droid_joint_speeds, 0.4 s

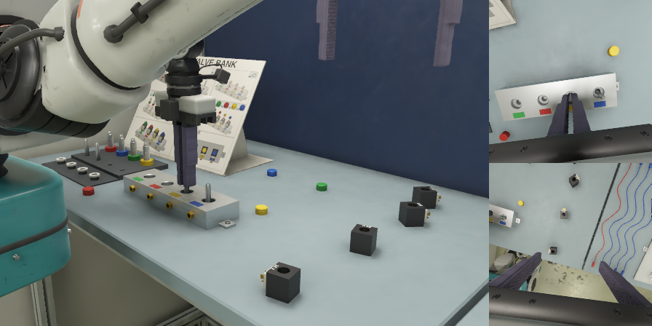R joints 163 63 -132 92 -61 115 -156, 360 -419 309, 0 0 -100, 0 -100 0, 128. L joints 111 6 -112 87 113 -72 65, 442 -17 49, 0 0 -100, -15 -99 0, 9. Torso joints 356. Base. Camera -188 -635 339, 77 58 -28, 60 -80 1

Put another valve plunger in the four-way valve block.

[0.00, 0.00, 0.00, 0.00, 0.00, 0.00, 0.00, 0.00, -0.01, 0.00, 0.00, 0.00, -0.01, 0.01, 0.00, 0.78, 0.000, 0.000, 0.000, 0.000]
